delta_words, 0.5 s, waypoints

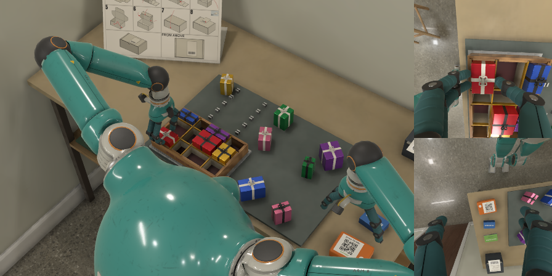R 259 1341 844, -1 100 0, -72 0 70, 126, tips 0 -75 146, 12 74 147, -12 74 147. L -223 1540 1300, 0 100 0, 64 0 77, 42, tips 0 30 145, 12 -29 146, -12 -29 146. Base. Camera 1620, -5 77 64, 100 6 0

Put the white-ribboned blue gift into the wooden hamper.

R right 0i500500500m500500500 L right 107 up 23 near 89 tipnear 1 cw 34 open 11t500505500i500495500m500494500 B500500500
